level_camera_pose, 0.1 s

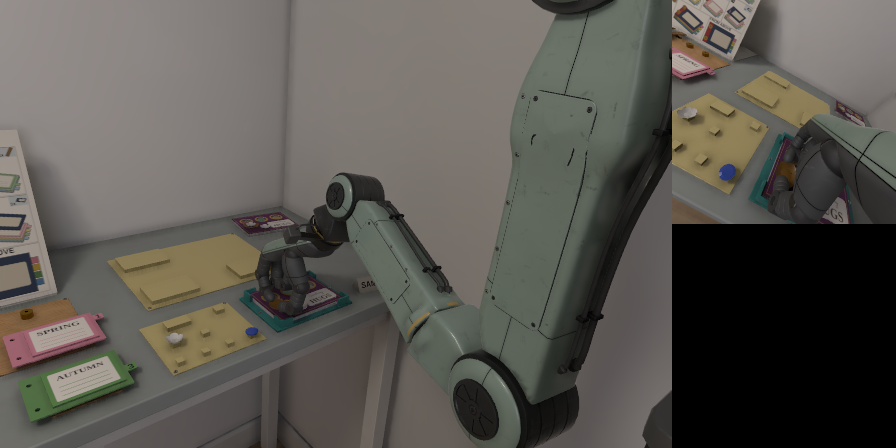R -68 450 720, -9 99 -14, -63 5 78, 12, tips 23 34 129, 23 77 131, 8 52 81, -13 50 72. Base. Camera 461, 3 37 93, 100 -8 0
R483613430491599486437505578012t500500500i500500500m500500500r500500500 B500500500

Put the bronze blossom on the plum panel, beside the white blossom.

R483612430491599486437505578000t500503499i501496499
